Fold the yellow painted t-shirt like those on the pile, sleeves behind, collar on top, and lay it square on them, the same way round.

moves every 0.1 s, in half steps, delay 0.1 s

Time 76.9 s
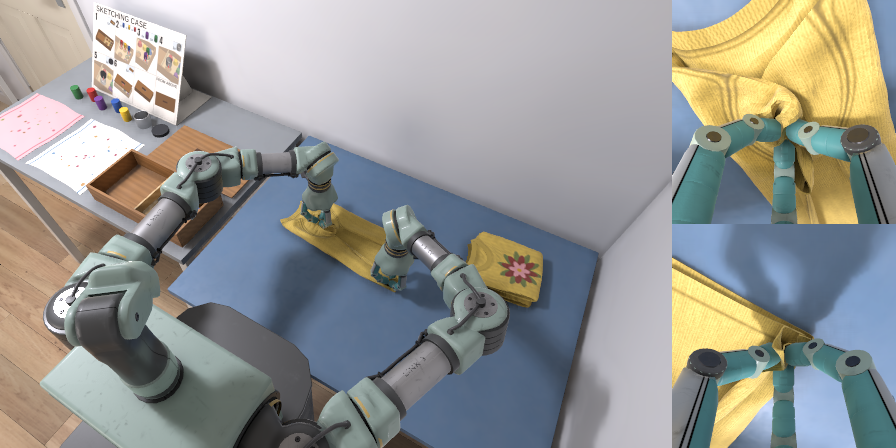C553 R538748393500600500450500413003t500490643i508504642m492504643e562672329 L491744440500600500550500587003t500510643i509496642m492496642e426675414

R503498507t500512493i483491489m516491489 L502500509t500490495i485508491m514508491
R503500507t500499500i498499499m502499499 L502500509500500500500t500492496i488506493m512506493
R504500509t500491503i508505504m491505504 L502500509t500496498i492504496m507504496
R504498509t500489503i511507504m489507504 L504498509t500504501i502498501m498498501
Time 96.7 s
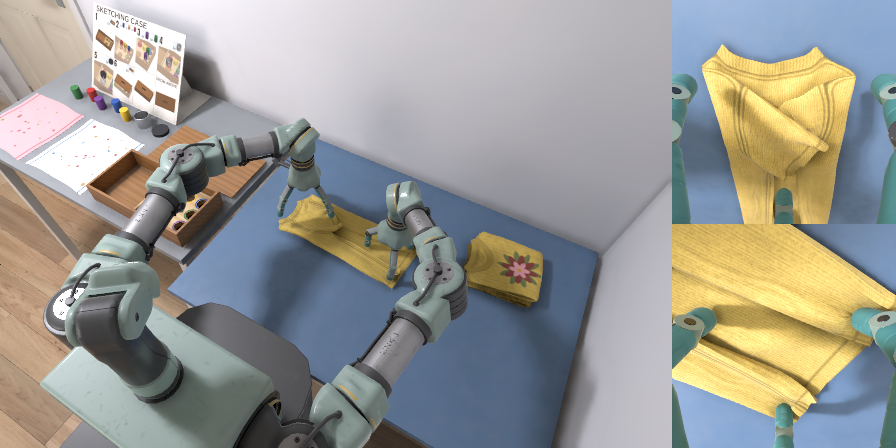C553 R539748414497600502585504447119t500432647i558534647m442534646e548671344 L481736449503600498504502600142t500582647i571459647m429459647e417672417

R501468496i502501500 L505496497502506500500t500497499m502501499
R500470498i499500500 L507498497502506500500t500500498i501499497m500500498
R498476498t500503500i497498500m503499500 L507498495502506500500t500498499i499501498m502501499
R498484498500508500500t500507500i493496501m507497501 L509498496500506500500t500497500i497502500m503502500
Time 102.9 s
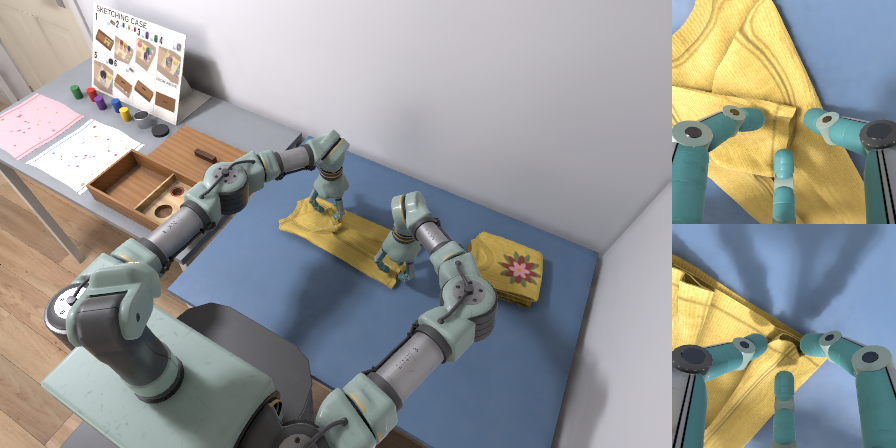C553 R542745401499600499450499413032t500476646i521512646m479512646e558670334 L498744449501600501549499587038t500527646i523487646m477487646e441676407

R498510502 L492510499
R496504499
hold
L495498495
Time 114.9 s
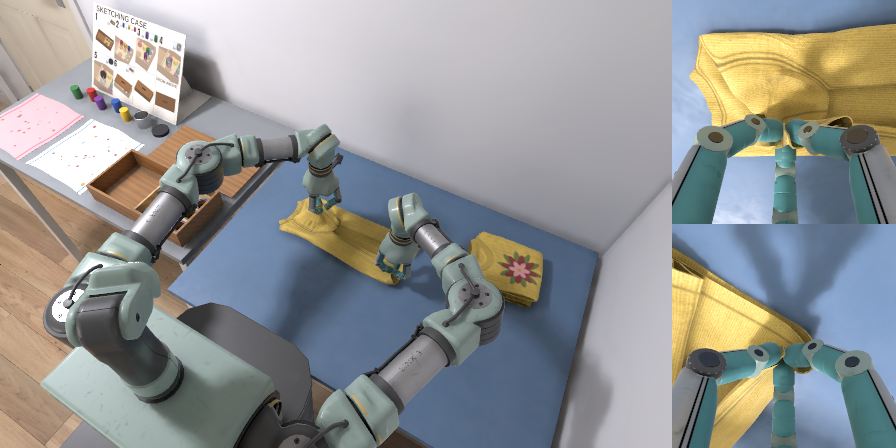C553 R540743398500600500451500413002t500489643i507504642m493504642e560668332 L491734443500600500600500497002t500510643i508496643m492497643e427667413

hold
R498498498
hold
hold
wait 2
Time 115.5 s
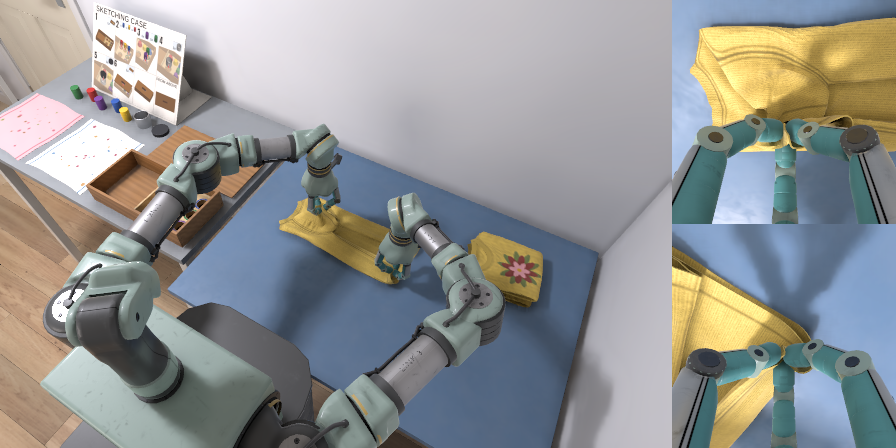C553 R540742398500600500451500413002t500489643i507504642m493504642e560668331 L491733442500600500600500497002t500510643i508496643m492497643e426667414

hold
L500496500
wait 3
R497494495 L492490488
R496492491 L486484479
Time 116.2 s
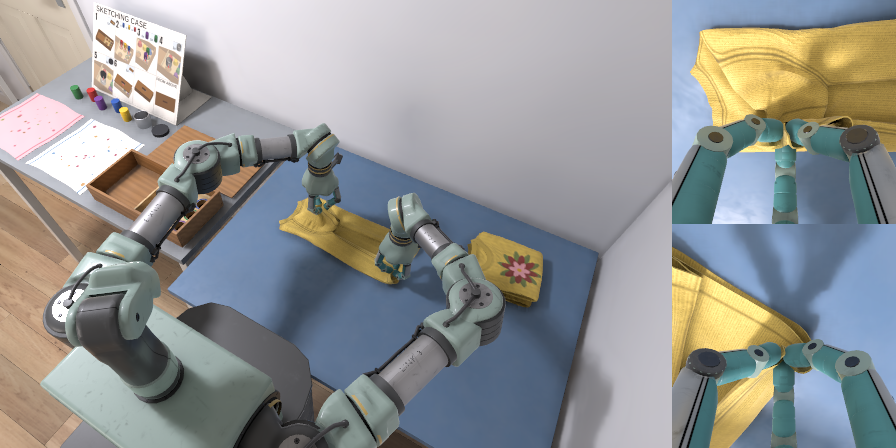C553 R540742398500600500451500413002t500489643i507504642m493504642e560668331 L491733442500600500600500497002t500510643i508496643m492497643e426667414

R494490487 L481476472
R492490486 L479476470
R490490486 L480474468
R490490486 L478476465
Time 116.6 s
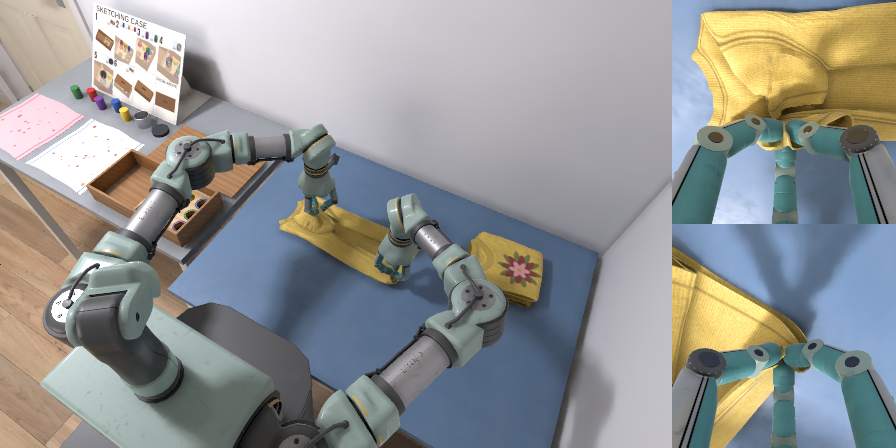C553 R539741396500600500450500413002t500489643i507504642m493504642e561667330 L489730438500600500600500497002t500510643i508496643m492497643e422665415

R491490484 L476478463
R491492482 L474480463
R489492482 L473484460
R489494482 L473488458
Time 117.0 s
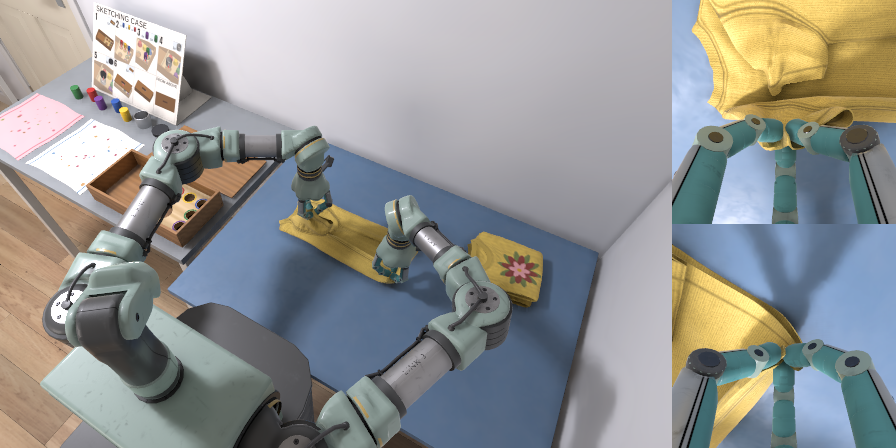C553 R538740394500600500451500413002t500489643i507504642m493504642e562666329 L485726432500600500600500497002t500510643i508496643m492497643e416662416

R489496482 L472494454
R490498480 L472498454
R490500480 L470504452
R490502478 L470510452
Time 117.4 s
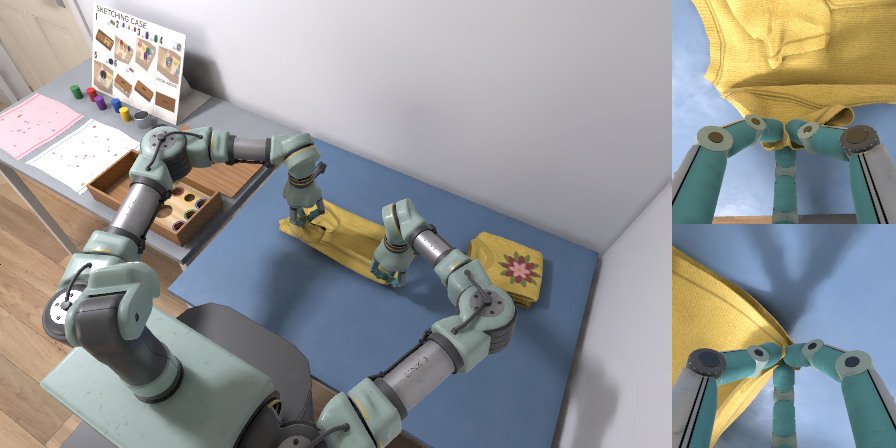C553 R536740391500600500451500413002t500489643i507504642m493504642e563666327 L480725425500600500600500497002t500510643i508496643m492497643e410661417

R488504477 L468514451
R488504477 L468516451
R488506477 L469518449
R488506477 L470520452
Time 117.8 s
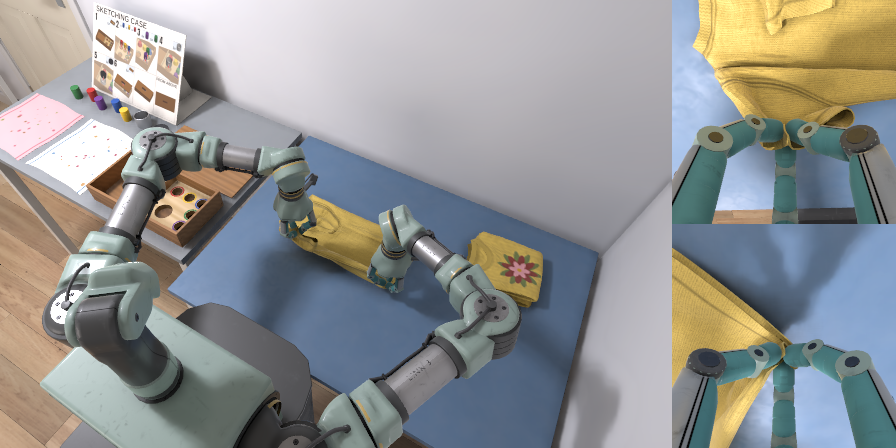C553 R534741387500600500451500413002t500489643i507504642m493504642e565667325 L475728417500600500600500497002t500510643i508496643m492497643e404663418

R488506477 L472522454
R488506479 L472524456
R490508480 L473528458
R490510480 L475532459
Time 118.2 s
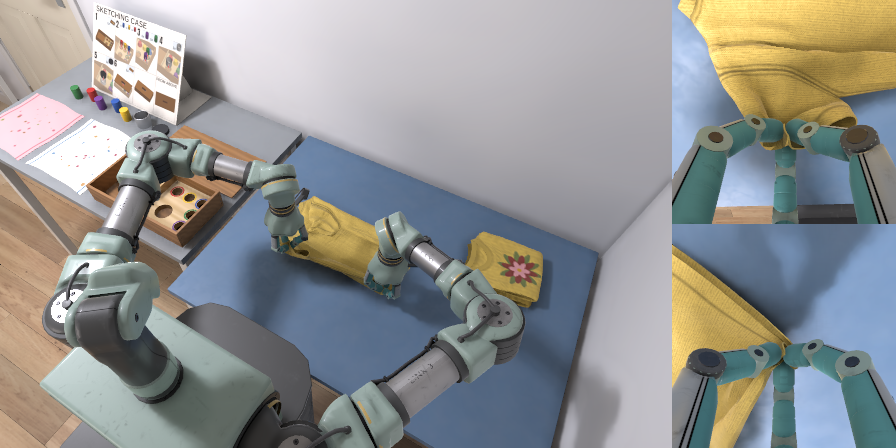C553 R532742384500600500451500413002t500489643i507504642m493504642e566667323 L470732408500600500600500497002t500510643i508496643m492497643e401666419

R490510480 L477534461
R487510481 L477534461
R488508479 L478530463
R488506479 L478524463
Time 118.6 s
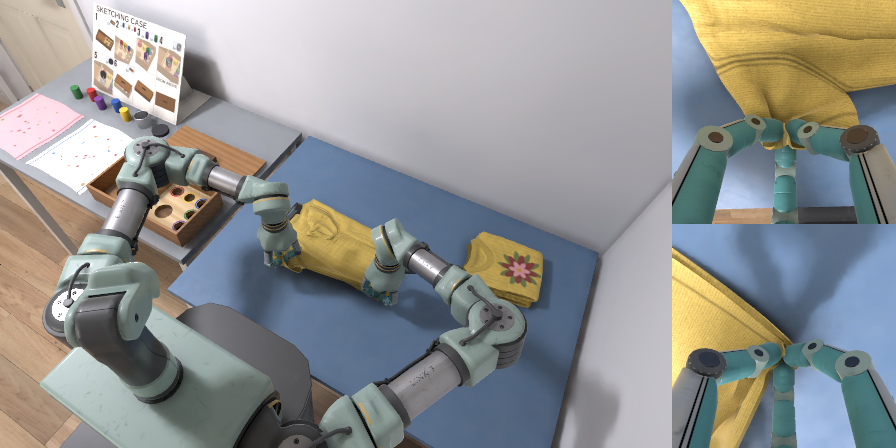C553 R530745380500600500451500413002t500489643i507504642m493504642e567669322 L466738402500600500600500497002t500510643i508496643m492497643e398670419

R488502477 L480516464
R486500475 L478512463
R485500473 L480508466
R485500473 L480506466
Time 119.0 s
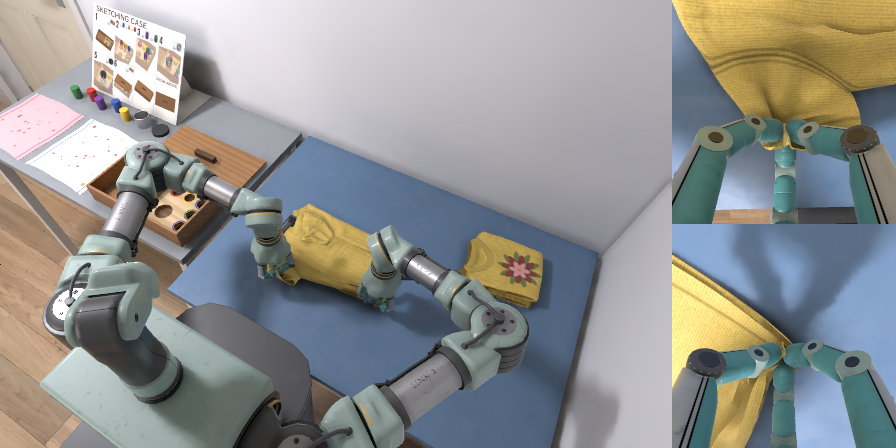C553 R528746377500600500451500413002t500489643i507504642m493504642e567670321 L462742395500600500600500497002t500510643i508496643m492497643e397673419

R485500473 L480504466
R483500472 L480504466
R483498470 L480504468
R483498470 L481504470
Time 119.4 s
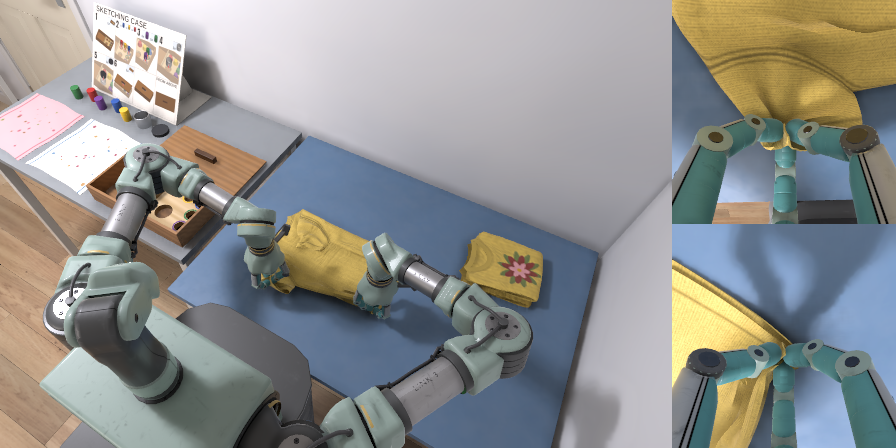C553 R526746372500600500451500413002t500489643i507504642m493504642e569670319 L459744390500600500600500497002t500510643i508496643m492497643e396675419

R483498470 L483502470
R483500470 L483502470
R483498470 L485502473
R483498470 L485500473
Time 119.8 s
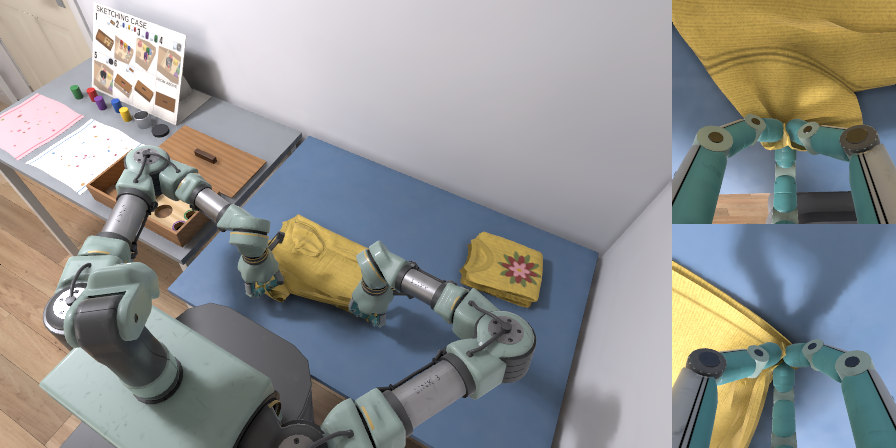C553 R523746367500600500451500413002t500489643i507504642m493504642e569670317 L456745384500600500600500497002t500510643i508496643m492497643e396676419

R483498470 L486500475
R485498473 L486500477
R484498475 L488500477
R484498475 L488500479
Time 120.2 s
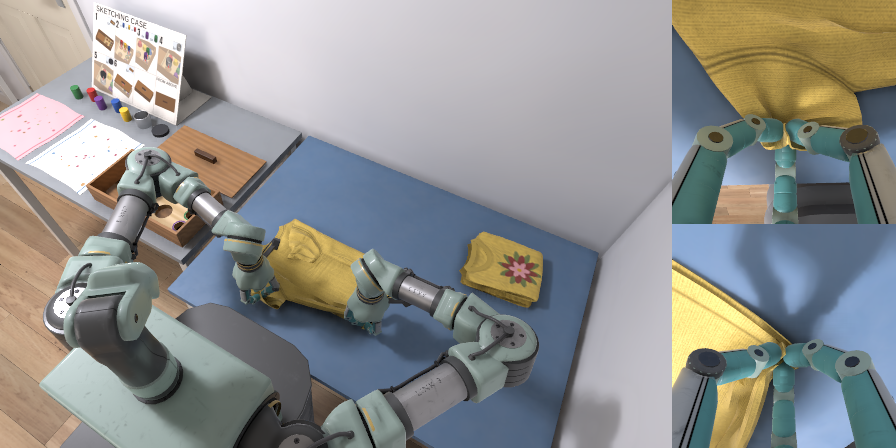C553 R520746362500600500450500413002t500489643i507504642m493504642e570671316 L453745380500600500600500497002t500510643i508496643m492497643e396677419

R486498477 L489498482
R488498479 L491498484
R492498486 L494498489
hold
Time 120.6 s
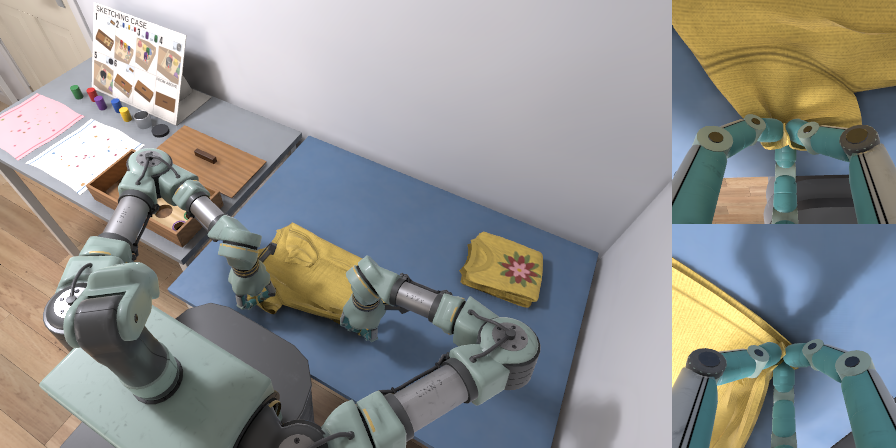C553 R517746358500600500451500413002t500489643i507504642m493504642e571672315 L452745377500600500600500497002t500510643i508496643m492497643e397678419

hold
R498498498
hold
L498496500
L500492500
R500496500 L503486505
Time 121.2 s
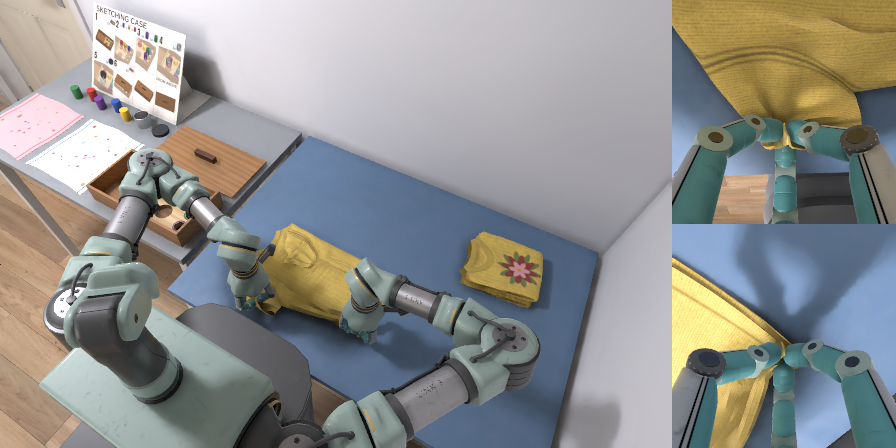C553 R517747358500600500451500413002t500489643i507504642m493504642e571672315 L451745376500600500600500497002t500510643i508496643m492497643e397678419

R500494500 L505480507
R500492500 L506476509
R500492500500502498500 L506476509
R502492500 L508474514
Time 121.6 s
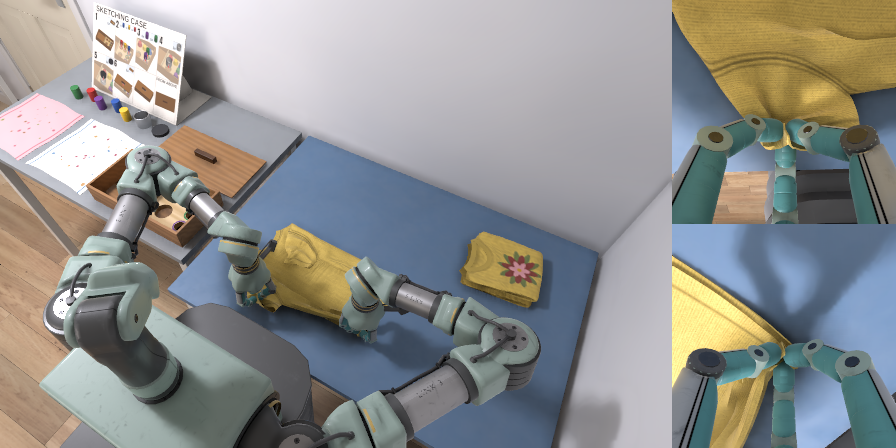C553 R517746358500600500450500413002t500489643i507504642m493504642e571671315 L452742378500600500600500497002t500510643i508496643m492497643e396676419

R502494502 L511474516
R504494503 L513474519
R504492503 L514474521
R503492505 L514474523502500500500
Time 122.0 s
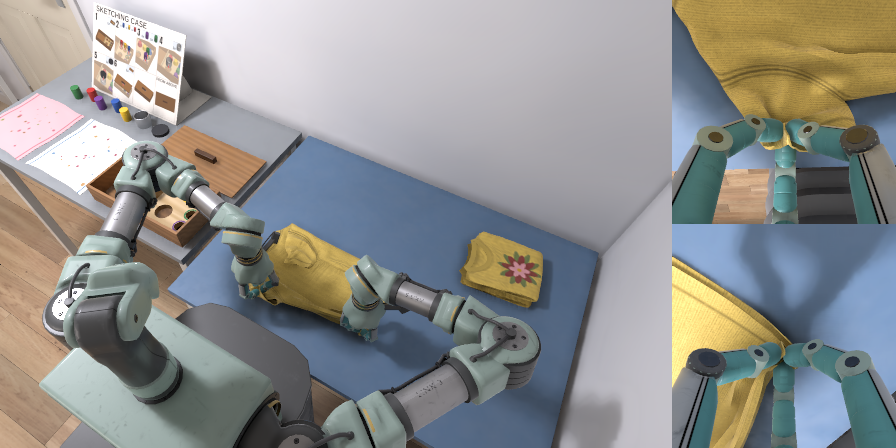C553 R518745358501600500450500414002t500489643i507504642m493504642e571671315 L454738381500600500600500497002t500510643i508496643m492497643e396673419

R503492505 L515474527
R505492505 L519476530
R507492507 L522476535
R507492507 L522480537
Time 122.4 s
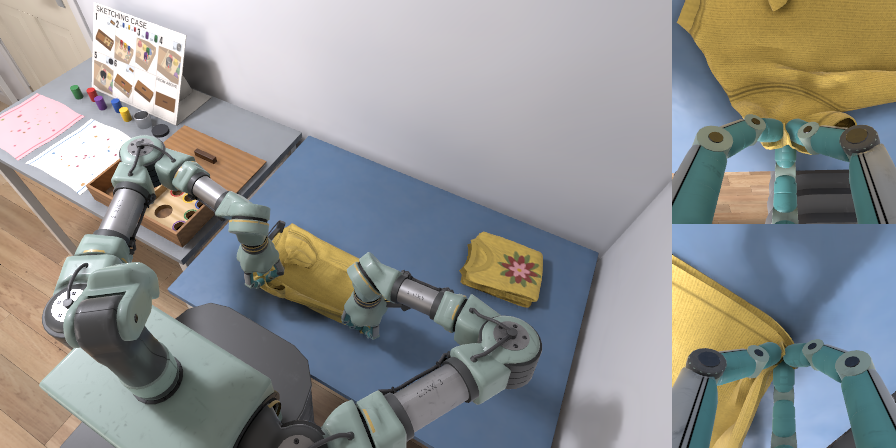C553 R519744360501600500450500413002t500489643i507504642m493504642e571670315 L458734386500600501600500497002t500510643i508496643m492497643e396669419

R506494509 L523482539
R506494509 L523488539
R508496510 L523494539
R508498510 L521502539
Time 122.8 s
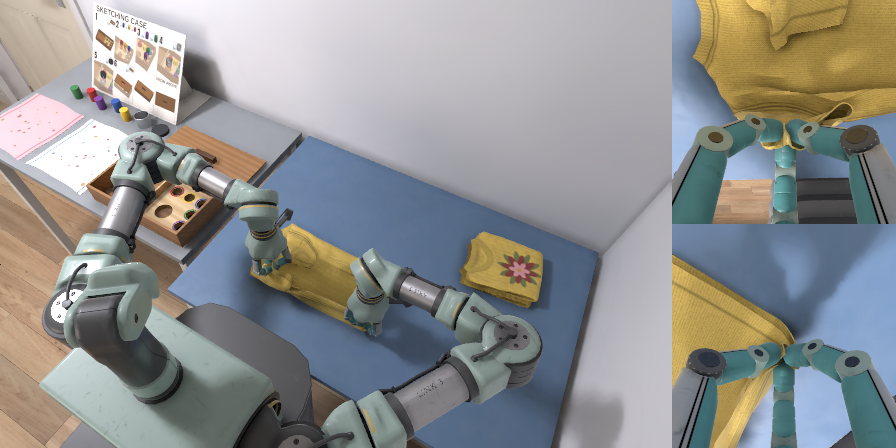C553 R521743361501600500450500414002t500489643i507504642m493504642e571669315 L462731394500600500600500497002t500510643i508496643m492497643e397666419

R508500512 L521508539
R506502511 L522514537
R504504509 L522516535
R504504509 L520518532
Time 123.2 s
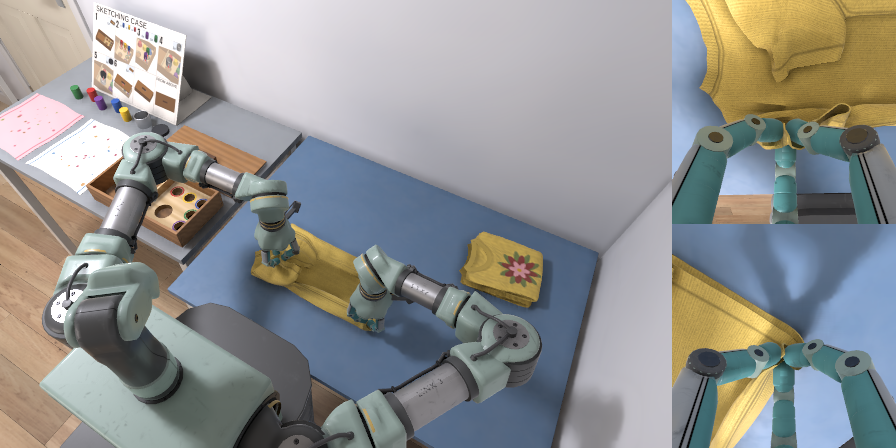C553 R522744364501600500450500414002t500489643i507504642m493504642e570669315 L466733401500600500600500497002t500510643i508496643m492497643e399667419

R507504507 L517518528
R505502507 L514520525
R505504507 L510520520
R503504507 L511520518
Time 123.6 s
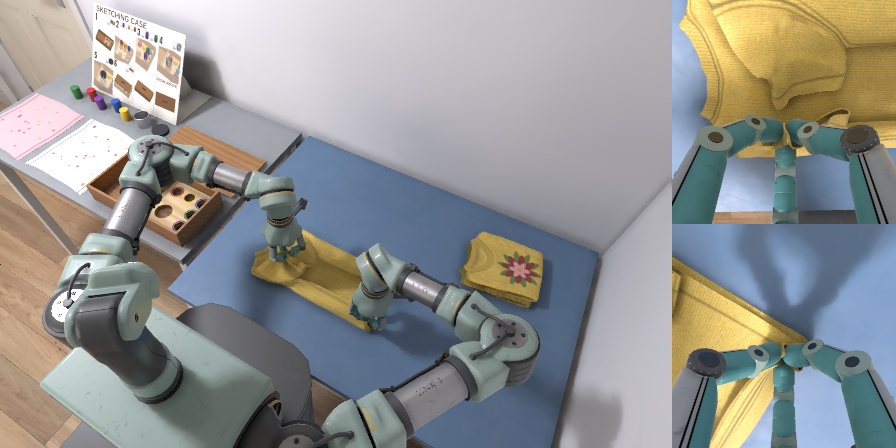C553 R523745365501600500450500413002t500489643i507504642m493504642e570670316 L469737406500600500600500497002t500510643i508496643m492497643e401668419

R503504505 L509520516
R504504503 L510520514
R502504502 L506518511
R502504502 L504516509
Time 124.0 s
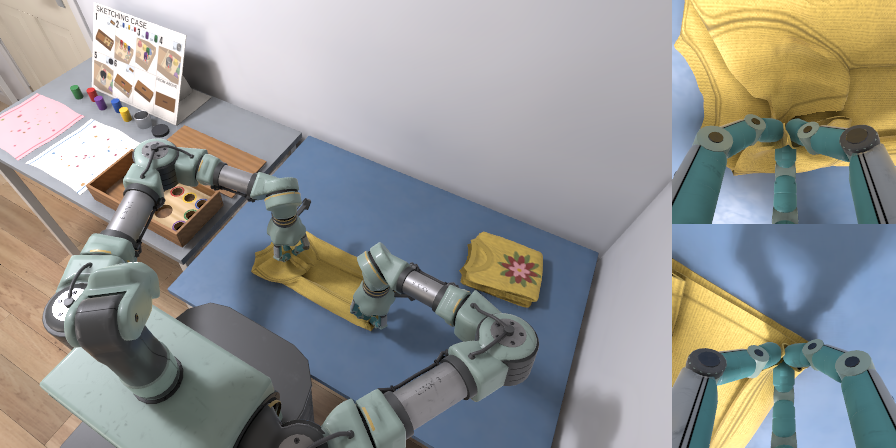C553 R524746367501600500450500414002t500489643i507504642m493504642e570670316 L471741409500600501600500497002t500510643i508496643m492497643e402671419

R502502502 L503516507
R502502500 L503514505
R500500500
hold
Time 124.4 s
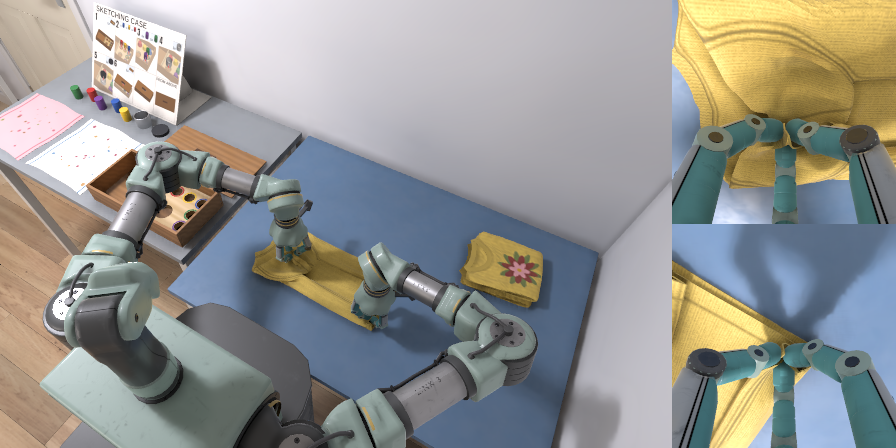C553 R525747367501600500450500413002t500489643i507504642m493504642e570671316 L472744411500600501600500497002t500510643i508496643m492497643e403673419

L498498498
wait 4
R498498500
hold
hold
hold
L500498500
R500498500 L504498503
L505500505
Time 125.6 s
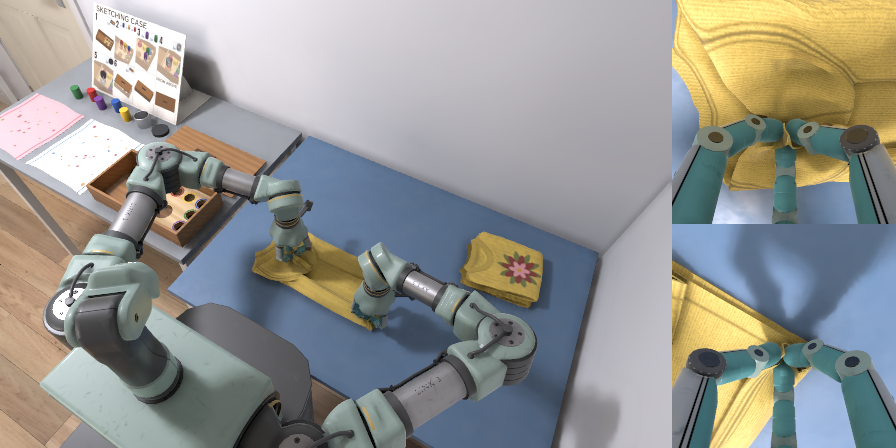C553 R524747367501600500450500414002t500489643i507504642m493504642e570671317 L472745411500600501600500497002t500510643i508496643m492497643e403673419

R502500500 L505500507
R500500500500498500500 L506502509498500500500
R500500500 L506500509
R500498500 L507500507
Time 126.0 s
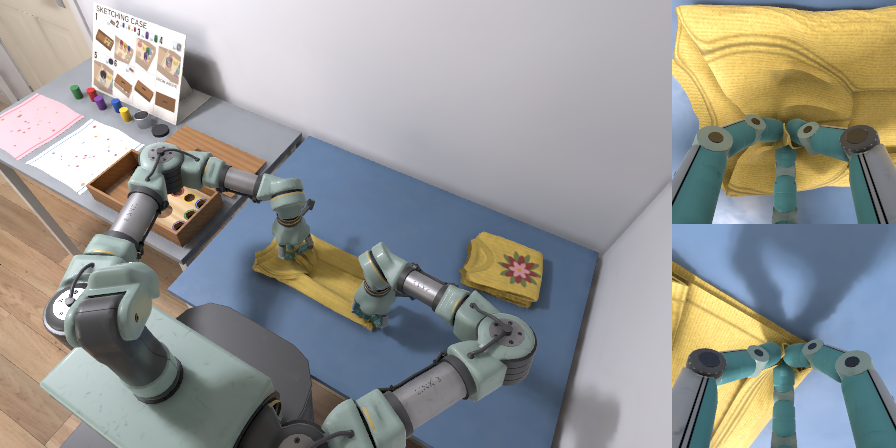C553 R525748368501600500450500413002t500489643i507504642m493504642e570671317 L474745413500600500600500497002t500510643i508496643m492497643e404674419

R500498500 L507500507
R500498500500500502500 L505500507
R500498500 L503500507
hold
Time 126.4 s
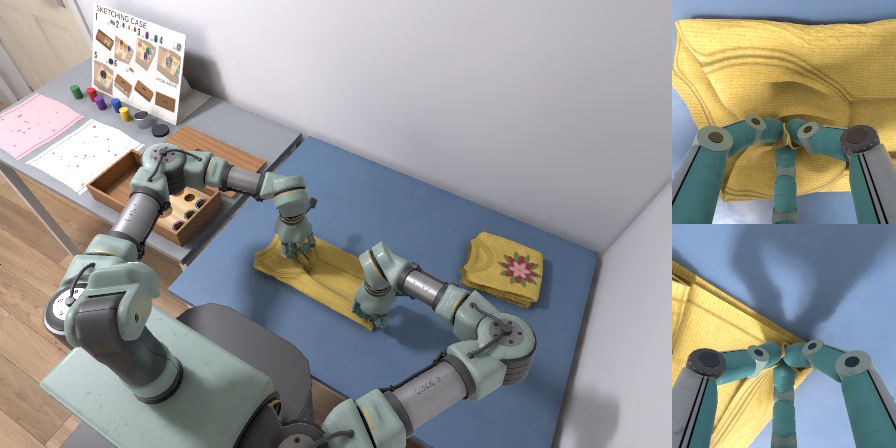C553 R525748368500600500451500413002t500489643i507504642m493504642e570671317 L475745414500600500600500497002t500510643i508496643m492497643e406674419

hold
L500498498
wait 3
R500498500500500498500 L498498500
Rt500517490i480489485m520489485 L500500502t500484491i479511486m521511485
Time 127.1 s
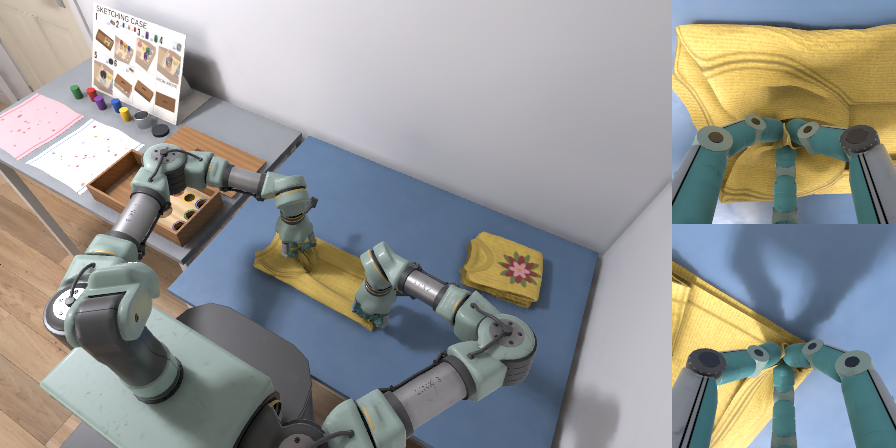C553 R525748368500600500451500413002t500489643i507504642m493504642e570672316 L475746415500600500600500497002t500510643i508496643m492497643e406674419

R502496502t500514492i483490488m517491488 L501500504t500488494i484508490m516508490
R502496502t500513493i485491490m515491490 L501498504t500490495i487507492m514507491
R501498504t500508496i490494494m510494494 L503498505t500494497i491504495m509504495
R501498504t500498501i502501501m498501501 L503496507t500503500i501498500m499498500
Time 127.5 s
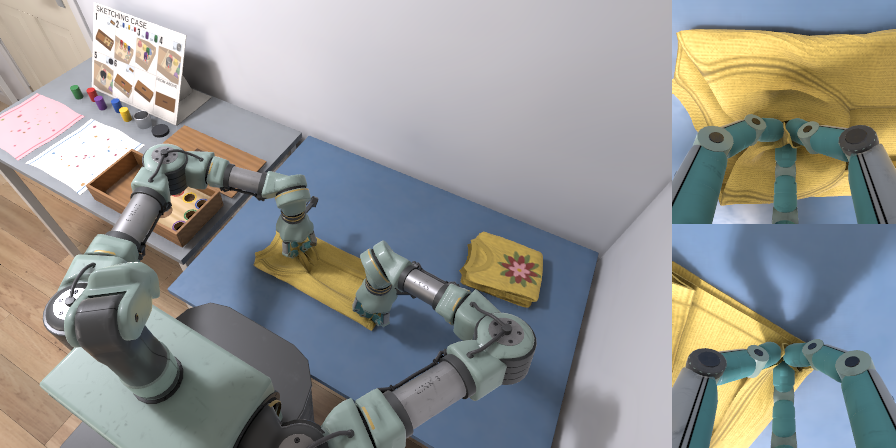C553 R526748369500600500451500413003t500488644i508504643m493504642e570671317 L476746415500600500600500497003t500510644i508496643m492497643e406674419

R503496505t500491503i510506504m489506504 L503496507t500511502i510493503m490493503
R503496505t500491503i511507504m489507504 L503494507t500509502m491493503
R503494507t500489502i512508503m487508503 L503494505t500511502i512493503m488492503
R503492507t500496500i505503501m495503501 L503492505t500505501i506497501m494496501
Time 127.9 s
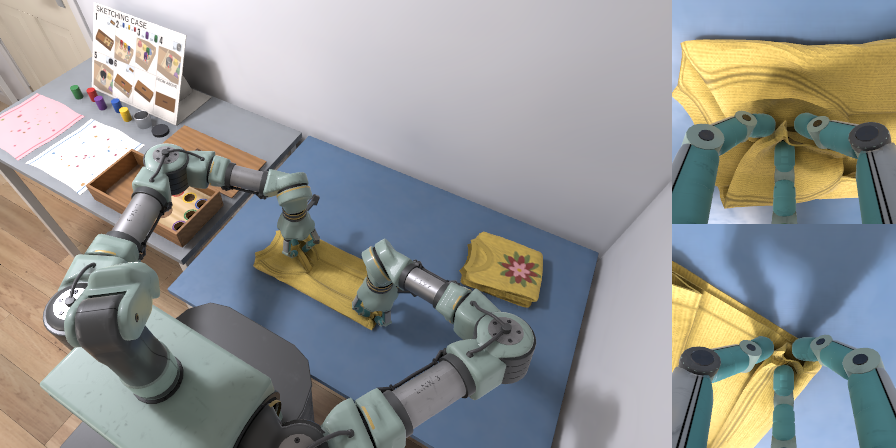C553 R526748370500600500451500413022t500480647i516509646m484509646e569671317 L476746417500600500600500497021t500519646i516491646m484491646e407674418

R503488507t500495499i505503500m495503500 L503490505t500505501i505497501m495497501
R501486504t500497500 L501486506t500504500i503498500m497498500
R497480504t500496500i503502500m497502500 L501478506i503498500m497498500
R495474503t500497500i503502500m497502500 L499472508t500503500i503498500m497498500
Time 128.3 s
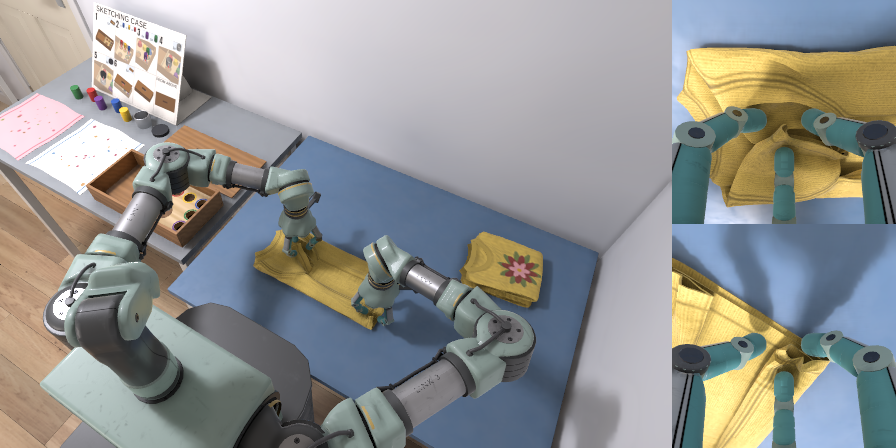C553 R527746371500600500451500413035t500474646i522513646m478513646e569670318 L477744418500600500600500497035t500526647i522487647m478488647e408673418

R491464502 L498466510t500502500
R489458502 L496460511
R483454503t500499500 L495454513
R479454504 L493452515
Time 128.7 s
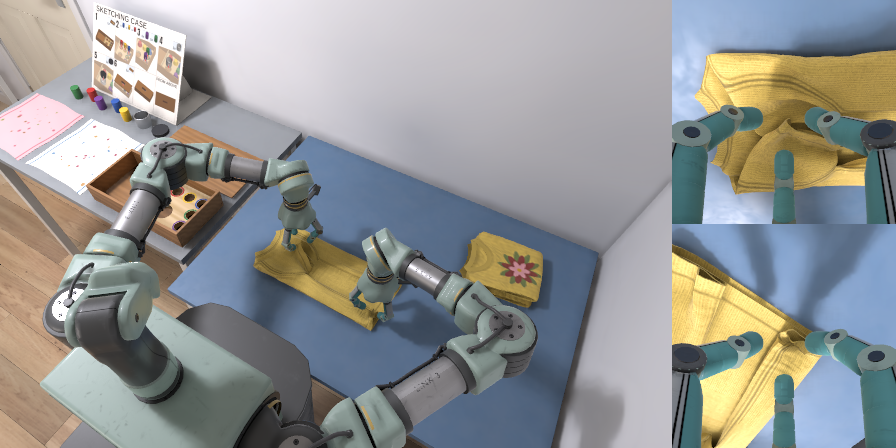C553 R526740372500600500451500413040t500472646i524514647m476514646e569667318 L477738420500600500600500497040t500528647i525486647m476486647e407670418

R477456504 L493456515
R479462504 L493462513
R485474503 L497474507
hold
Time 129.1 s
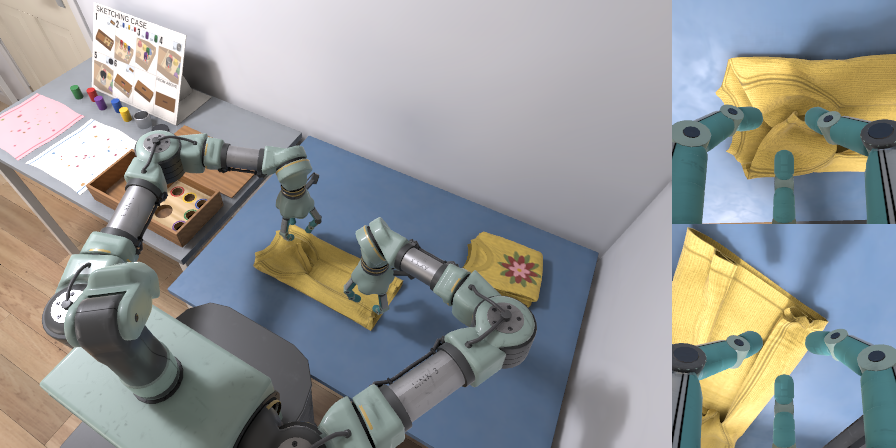C553 R522733373501600500451500413041t500471646i524514647m476514646e567663320 L476731423500600500600500497041t500528647i525486647m475486647e406665418

hold
hold
R487496502500504500500t500503500i498498500m502499500 L498498502500506500500i499500500m501500500
R477494506500510500500t500505499i493496498m507496498 L497498506500510500500t500495499i494504498m507504498
R464492509500514500500t500502500i498499500m502499500 L494498511500514500500t500497500i498502500m502501500
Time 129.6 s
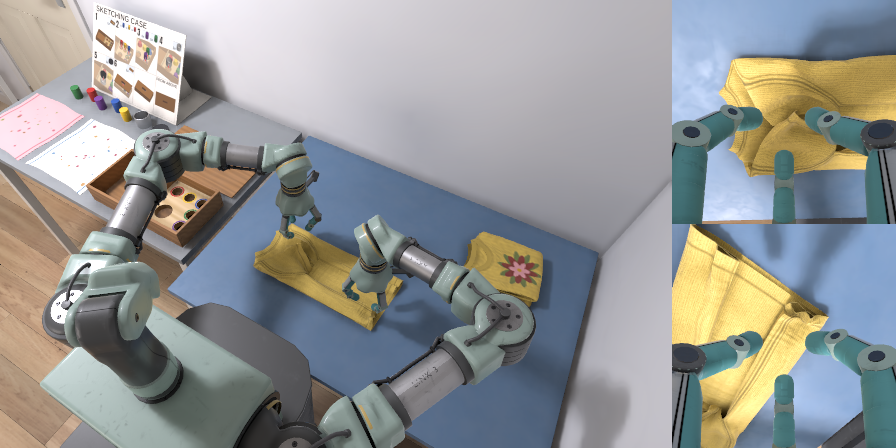C553 R521732373500600500450500413040t500472646i524514647m476514646e567662321 L476730424500600500600500496041t500528647i525486647m476486647e406664418

R457490512500518500500t500506498i491495497m508495497 L493498513502518500500t500494498i492505497m508505497
R450490515500520500500t500499501i502501501m498501501 L493498515502522500500t500501501i501499501m498499501
R446490516500522500500t500499501 L495498515500524498500
R441492520500524500500 L495498515500526498500t500502501
